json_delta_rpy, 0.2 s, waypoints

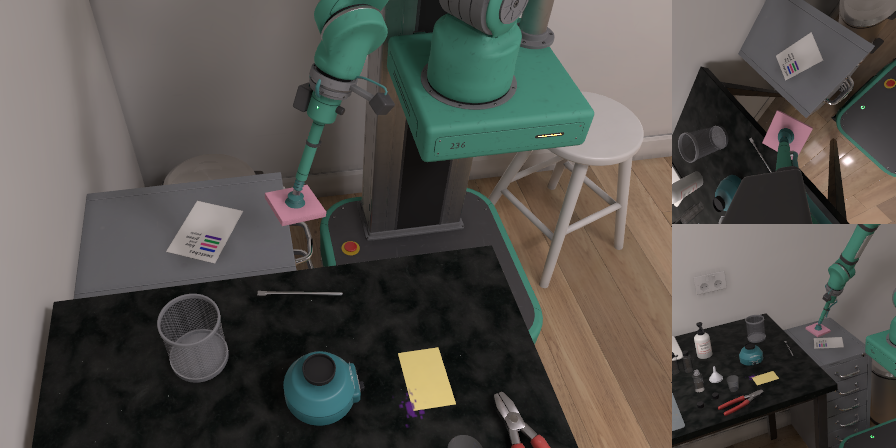R 266 -350 808, 21 -34 -92, -72 58 -37, 0. Camera 997 -400 1571, -66 11 -74, 16 99 0

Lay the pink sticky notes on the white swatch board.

{"arm": {"position": {"x": -65.7, "y": -68.1, "z": -44.9}, "rotation": {"roll": -0.4, "pitch": -0.3, "yaw": -13.1}}}
